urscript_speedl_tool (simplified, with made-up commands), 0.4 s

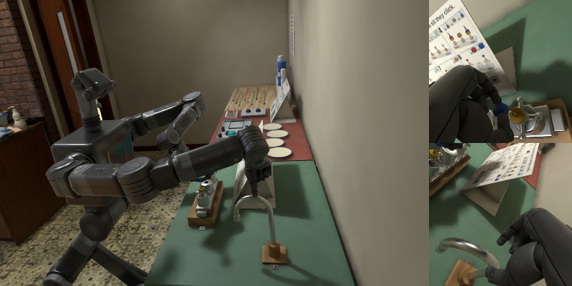R 74 481 807, 3 100 0, 16 0 99, 21, tips 15 21 124, 15 72 126, 6 44 75, -10 40 66, -21 39 60. L -115 575 1062, 0 100 0, -98 0 -20, 7, tips 19 -31 107, 18 -61 108, 6 -45 63, -10 -43 56, -22 -42 51. Base. Camera 747, -4 36 93, 99 11 0

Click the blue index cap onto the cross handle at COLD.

right: speedl(in_tool([0.000, 0.001, 0.000, 0.00, 0.00, 0.00]), a=5)
right: rq_move(198)
right: set_thumb([0.000, 0.000, 0.000])
right: set_index([0.000, 0.000, 0.000])
right: set_middle([0.000, 0.000, 0.000])
right: set_ring([0.000, 0.000, 0.000])
right: set_little([0.000, 0.000, 0.000])
left: speedl(in_tool([0.012, 0.014, 0.030, -0.01, -0.02, -0.01]), a=5)
left: rq_move(255)
left: set_thumb([0.000, 0.000, 0.000])
left: set_index([0.000, 0.000, 0.000])
left: set_middle([0.000, 0.000, 0.000])
left: set_ring([0.000, 0.000, 0.000])
left: set_little([0.000, 0.000, 0.000])
set_base([0.000, 0.000, 0.000])
